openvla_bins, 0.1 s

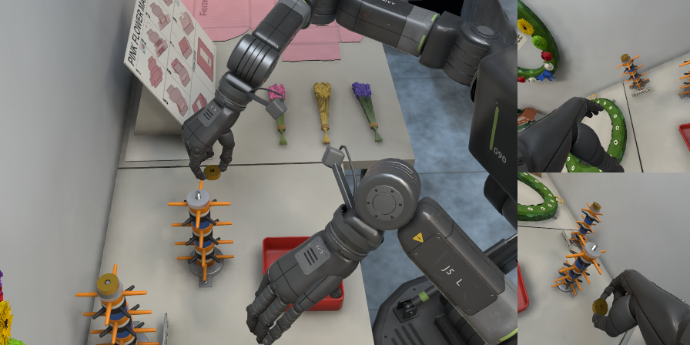R -87 -4 1160, 1 70 72, -84 39 -37, 16, tips 15 24 124, 15 65 125, 7 44 64, -10 41 57, -22 41 52. L 49 178 849, 1 70 72, 93 -28 25, 96, tips 15 12 123, 21 -106 124, 4 -106 125, -13 -107 122, -28 -104 102. Camera 973, -1 -70 -72

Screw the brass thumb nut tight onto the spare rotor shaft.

127 123 120 128 119 118 3 128 128 128 128 128 128 128 128 128 128 128 128 128 128 128 128 128 128 128 128 128 255 128 128 128 128 128 128 128 128 128 128 128 128 128 128 128
